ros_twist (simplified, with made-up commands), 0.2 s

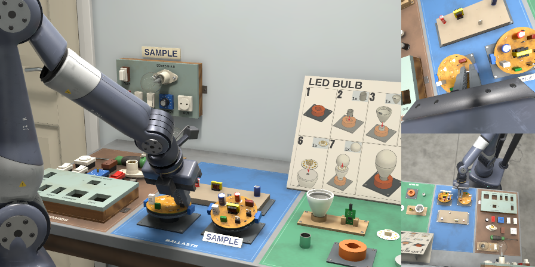R 416 -88 59, 52 16 -84, 28 -96 -1, 9. Camera -450 -854 561, 74 61 -29, 63 -77 -1

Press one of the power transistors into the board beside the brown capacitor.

twist: {linear: {x: 0.000, y: 0.000, z: -0.012}, angular: {x: 0.00, y: 0.00, z: 0.00}}
gripper: {position: 0.000}
